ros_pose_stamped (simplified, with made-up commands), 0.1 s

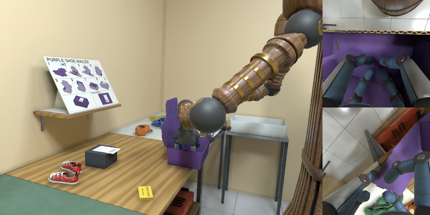R 470 -287 34, 31 2 -95, 95 6 31, 17, tips 0 -2 180, 34 0 132, 0 34 132, -34 0 132. L 526 16 26, 2 -30 -95, -74 64 -22, 29, tips 0 24 178, 25 0 179, 0 -24 179, -25 0 179. Base. Camera 206 1184 471, 37 -91 -16, -92 -38 3
right_pose: {position: {x: 0.4704, y: -0.2869, z: 0.0345}, orientation: {x: 0.675, y: 0.721, z: 0.115, w: 0.105}}
right_gripper: {position: 0.0168}
right_thumb: {thumb_x: 0.0000, thumb_y: -0.0022, thumb_z: 0.1800}
right_index: {index_x: 0.0343, index_y: 0.0003, index_z: 0.1321}
right_middle: {middle_x: 0.0001, middle_y: 0.0342, middle_z: 0.1320}
right_ring: {ring_x: -0.0344, ring_y: 0.0001, ring_z: 0.1323}
left_pose: {position: {x: 0.5258, y: 0.0165, z: 0.0264}, orientation: {x: 0.401, y: -0.903, z: 0.144, w: 0.054}}
left_gripper: {position: 0.0289}
left_thumb: {thumb_x: 0.0000, thumb_y: 0.0241, thumb_z: 0.1784}
left_index: {index_x: 0.0248, index_y: 0.0000, index_z: 0.1787}
left_middle: {middle_x: 0.0000, middle_y: -0.0244, middle_z: 0.1785}
left_ring: {ring_x: -0.0249, ring_y: 0.0001, ring_z: 0.1790}
base: {forward: 0.0000, left: 0.0000, turn_left: 0.000}

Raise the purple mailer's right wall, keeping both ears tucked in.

right_pose: {position: {x: 0.4777, y: -0.2764, z: 0.0676}, orientation: {x: 0.637, y: 0.755, z: 0.120, w: 0.099}}
right_gripper: {position: 0.0144}
right_thumb: {thumb_x: 0.0000, thumb_y: 0.0008, thumb_z: 0.1780}
right_index: {index_x: 0.0345, index_y: 0.0003, index_z: 0.1325}
right_middle: {middle_x: 0.0002, middle_y: 0.0340, middle_z: 0.1318}
right_ring: {ring_x: -0.0345, ring_y: 0.0001, ring_z: 0.1322}
left_pose: {position: {x: 0.5245, y: 0.0178, z: 0.0167}, orientation: {x: 0.402, y: -0.903, z: 0.145, w: 0.057}}
left_gripper: {position: 0.0390}
left_thumb: {thumb_x: 0.0000, thumb_y: 0.0335, thumb_z: 0.1825}
left_index: {index_x: 0.0252, index_y: -0.0001, index_z: 0.1789}
left_middle: {middle_x: 0.0000, middle_y: -0.0248, middle_z: 0.1787}
left_ring: {ring_x: -0.0357, ring_y: 0.0074, ring_z: 0.1833}
base: {forward: -0.0001, left: 0.0000, turn_left: 0.000}
